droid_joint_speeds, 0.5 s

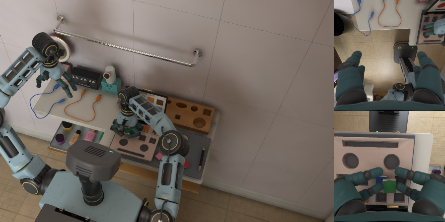R joints 110 -4 -110 62 -49 91 144, 443 53 36, -27 -3 -96, -9 100 -1, 19, tips 19 -18 107, 19 17 107, -19 20 108, -19 -20 108. L joints -15 136 48 81 -46 116 -63, 392 310 321, 0 0 -100, 0 -100 0, 112, tips 19 66 131, 19 -66 131, -19 -66 131, -19 66 131. Torso joints 508. Base. Camera -403 -338 1525, 57 15 -81, 32 -94 6

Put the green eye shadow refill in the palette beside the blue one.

[-0.05, -0.11, 0.00, -0.12, -0.01, -0.02, 0.04, 0.83, 0.000, 0.000, 0.000, 0.000, 0.000, 0.000, 0.000, 0.000, 0.000, 0.000, 0.000, 0.000, 0.00, 0.00, 0.00, 0.00, 0.00, 0.00, 0.00, 0.00, 0.000, 0.000, 0.000, 0.000, 0.000, 0.000, 0.000, 0.000, 0.000, 0.000, 0.000, 0.000, 0.000, 0.000, 0.000, 0.000]
